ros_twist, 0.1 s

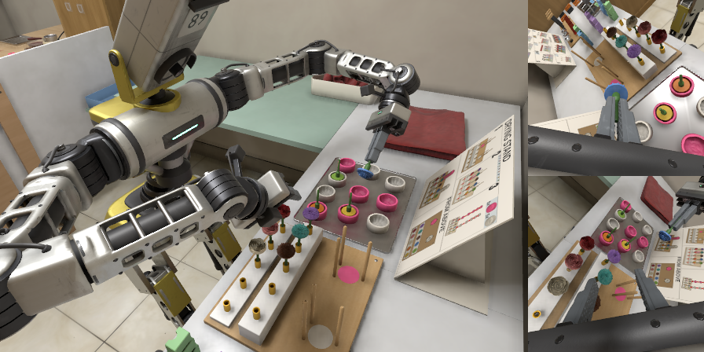R 366 2 1032, 0 76 -65, 57 54 63, 54. L 444 266 1023, 2 -77 -64, -60 51 -62, 5. Base. Camera 655 -426 1489, -49 63 -60, 81 59 -4

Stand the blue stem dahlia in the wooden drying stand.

right_twist: {linear: {x: 0.057, y: 0.020, z: 0.066}, angular: {x: 0.70, y: 0.00, z: 0.01}}
right_gripper: {position: 0.054}
left_twist: {linear: {x: -0.018, y: -0.186, z: 0.070}, angular: {x: -0.72, y: -0.03, z: -0.04}}
left_gripper: {position: 0.005}
cmd_vel: {linear: {x: 0.000, y: 0.000}, angular: {z: 0.00}}
